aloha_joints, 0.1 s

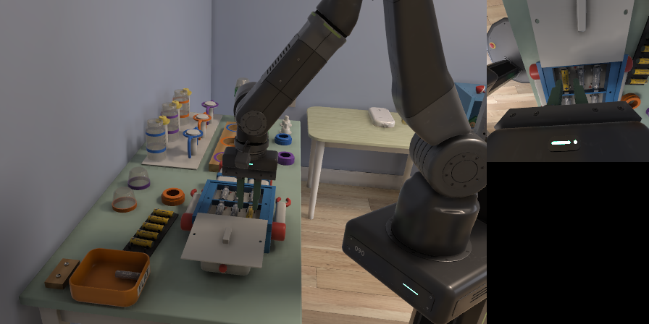R joints 34 34 110 0 35 96, 332 -260 97, 0 0 -100, 78 -63 0, 21. Torso joints 430. Base. Camera 776 386 585, -49 -75 -45, -85 53 4
[0.586, 0.601, 1.924, -0.002, 0.614, 1.668, 0.19, 0.430, 0.000, 0.000, 0.000]

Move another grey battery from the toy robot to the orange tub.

[0.596, 0.630, 1.808, -0.002, 0.703, 1.658, 0.19, 0.430, 0.000, 0.000, 0.000]
